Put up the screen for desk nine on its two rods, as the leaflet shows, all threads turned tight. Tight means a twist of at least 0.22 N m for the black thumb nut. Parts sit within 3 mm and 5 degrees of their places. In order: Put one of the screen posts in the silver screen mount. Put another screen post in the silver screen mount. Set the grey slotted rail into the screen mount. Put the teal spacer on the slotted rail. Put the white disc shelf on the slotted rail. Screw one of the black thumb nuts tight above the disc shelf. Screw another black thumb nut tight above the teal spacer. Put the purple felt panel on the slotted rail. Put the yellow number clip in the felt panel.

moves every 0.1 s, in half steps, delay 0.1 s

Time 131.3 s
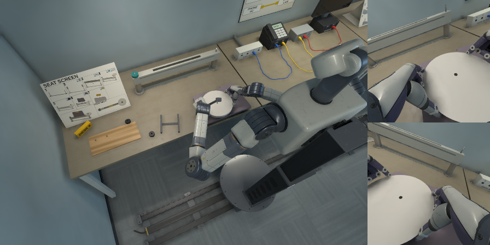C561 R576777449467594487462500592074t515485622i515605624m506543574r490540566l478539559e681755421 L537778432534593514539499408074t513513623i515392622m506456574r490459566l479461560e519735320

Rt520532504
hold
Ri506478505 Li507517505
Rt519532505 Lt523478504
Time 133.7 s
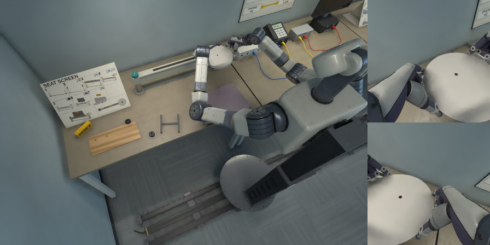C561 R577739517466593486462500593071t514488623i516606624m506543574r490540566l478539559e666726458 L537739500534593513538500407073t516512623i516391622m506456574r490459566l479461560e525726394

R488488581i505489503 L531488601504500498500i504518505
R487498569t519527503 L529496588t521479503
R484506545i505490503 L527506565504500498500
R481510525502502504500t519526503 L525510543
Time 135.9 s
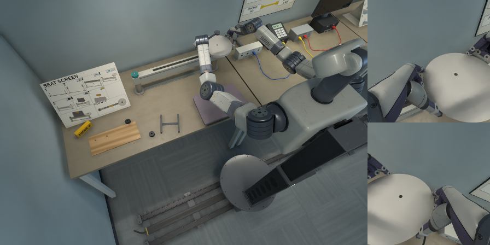C561 R579743542470595489463499593071t514489623i515607623m506543574r490540566l478539559e658713464 L540744525537592516537501407073t515512623i515392622m506456574r490459566l479461560e538713413

hold
R479496488t517516503 Lt516486503
Rt517515503i504495501 L521494506
Lt515486503
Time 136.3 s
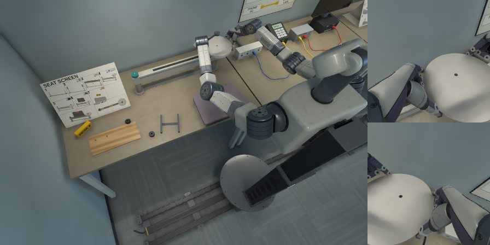C561 R579744542470595489463499593071t514489623i515607623m506543574r490540566l478539559e658714464 L540745525537591516537501407073t515513623i515392623m506456574r490459566l479461560e538713413

Rt516514503 Lt515487503
Ri504496501
R480498490t516514503 L522498505t515487503
R480504490 L522504505t514487503
R481506489t516513503 L521506506t514488503i506516505
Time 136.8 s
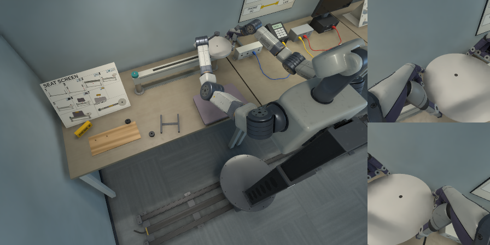C561 R579745542470595489463499593071t514489623i515607623m506543574r490540566l478539559e658714464 L540745525537591516538501407074t514513623i515392623m506456574r490459566l479461560e538713413

R480506490i505497501 L521506506
R480506490 L521504506t514488503
R481504489t516513503 L522502505t513488503
R481502489i505498501 L522502505
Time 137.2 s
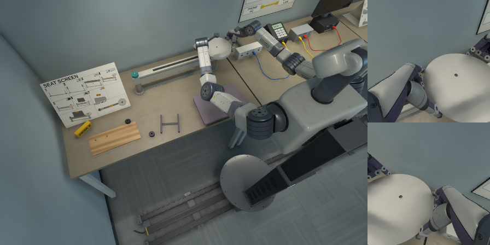C561 R579747541470595489463499593072t514488623i515607623m506543574r490540566l478539559e657714463 L540747525537591516538501407074t514514622i515393623m506456574r490459566l479461560e539714413

Rt515512503 Lt513488503
Lt512489503
hold
Ri505498501
Lt511489503
R478502491t515511503i505499501 L519500506
R474500493i505499500 L515498508
R477500493 L517498507t510489503
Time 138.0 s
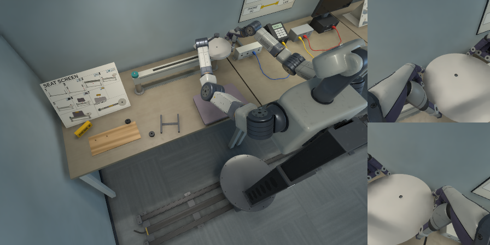C561 R579747541469595489463499593072t514488623i515607623m506543574r490540566l478539559e657715463 L540748526537591517538502408074t513514622i515393623m506456574r490459566l479461560e539714413

R480496492 L521496506
R485494487t517511503 L525494501
R487492486 L527494500
Lt509489503
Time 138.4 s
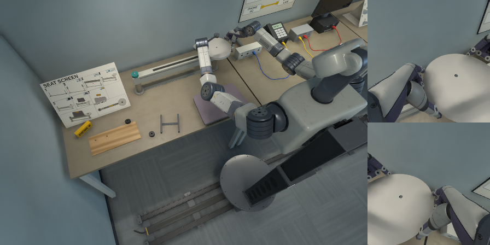C561 R579748542470595489463499593072t514488623i515607623m506543574r490540566l478539559e657715463 L540748526537591517538501408074t513514622i515393623m506456574r490459566l479461560e539714413

R480494490t517510502 L521494506
R477494489 L519492502t509490503
R478494486t516510502i505500500 L517492498
L518494500i507516505
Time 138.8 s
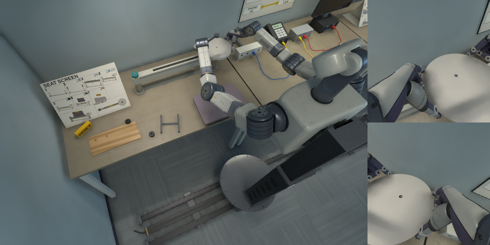C561 R579747541470595489463499593072t515488623i515607623m506543574r490540566l478539559e658715463 L540748526537591517539501408074t512513622i515393623m506456574r490459566l479461560e539714413

R480494490 L520494504t509491503
R481494494t516509502 L521494507
R482492495 L522494509
R481492494t515509502 L521494507t509491502
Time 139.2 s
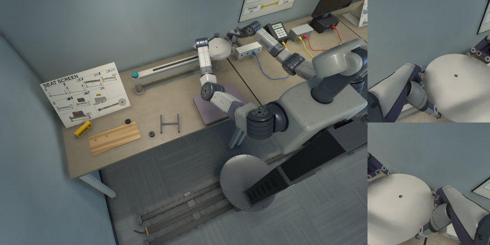C561 R579748542470595489463499593072t515488623i515607623m506543574r490540566l478539559e657715463 L540748526537591517539501408074t512514622i515393623m506456574r490459566l479461560e539714413

R480494490 L521494501
R480494487t514510503
Ri505501500 Lt509493502
Rt514510502 Li507517505
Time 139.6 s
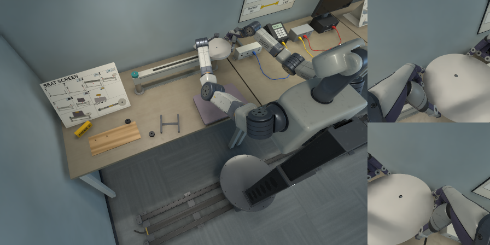C561 R579748542470595489463499593073t515488623i515607623m506543574r490540566l478539559e657715463 L540748526537591516539501408073t511512622i515392623m506456574r490459566l479461560e539714413

Rt514510502 Lt509494502
hold
Rt514509502i505500500
Ri505500500 Lt508494502
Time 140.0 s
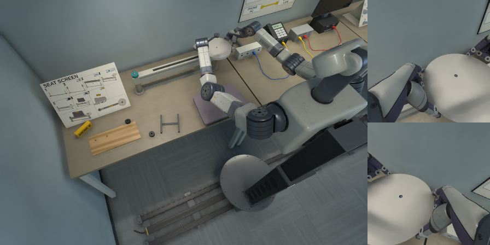C561 R579748541470595489463499593072t514488623i515608623m506543574r490540566l478539559e657715463 L540748526537591517539501408074t511513622i515393623m506456574r490459566l479461560e539714413

Rt513509503 L520496504
R480498492t512509503 L520498504
R482504491 L520504504t508493502
R482508491 L521508503
R482508491 L521510503t508494501
